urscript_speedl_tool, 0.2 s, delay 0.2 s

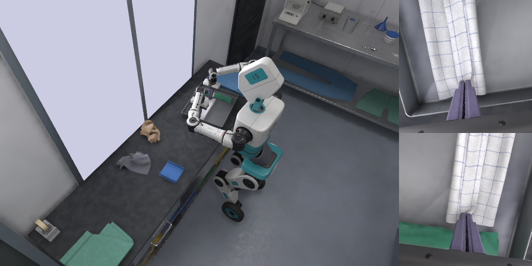R 179 1608 1663, 0 100 0, -91 0 40, 2. L 83 1607 1455, 0 100 0, 91 0 -41, 2. Base. Camera 1639, 4 78 62, 100 -6 0

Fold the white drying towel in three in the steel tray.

speedl(in_tool([0.000, 0.000, 0.000, -0.03, -0.01, 0.00]), a=5) # right
rq_move(223) # right
speedl(in_tool([0.000, 0.000, 0.000, 0.02, -0.01, 0.00]), a=5) # left
rq_move(222) # left
set_base([0.000, 0.000, 0.00])
